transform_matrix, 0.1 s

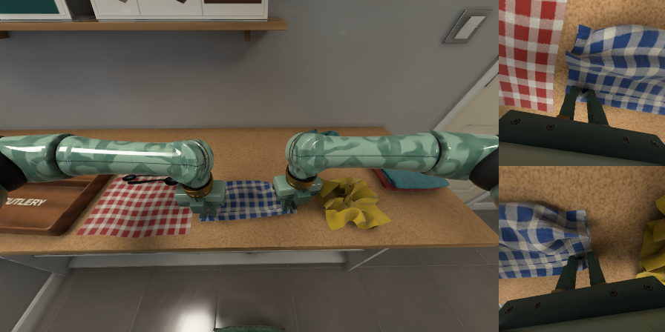R 452 -118 834, 1 1 -100, 18 -98 -1, 20. L 428 116 834, 1 0 -100, 1 -100 0, 19. Base. Head 0 46. Camera 193 0 1266, 70 0 -72, 0 -100 0
right matrix: 0.983 0.184 0.006 0.452 0.184 -0.983 0.012 -0.118 0.008 -0.011 -1.000 0.834; gripper: 0.020
left matrix: 1.000 0.008 0.005 0.428 0.008 -1.000 0.000 0.116 0.005 0.000 -1.000 0.834; gripper: 0.019
base: 0.000 0.000 0.000
head: 0.001 0.799

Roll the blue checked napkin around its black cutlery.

right matrix: 0.983 0.185 0.006 0.453 0.185 -0.983 0.012 -0.120 0.008 -0.011 -1.000 0.831; gripper: 0.017
left matrix: 1.000 0.008 -0.001 0.428 0.008 -1.000 0.001 0.117 -0.001 -0.001 -1.000 0.831; gripper: 0.016
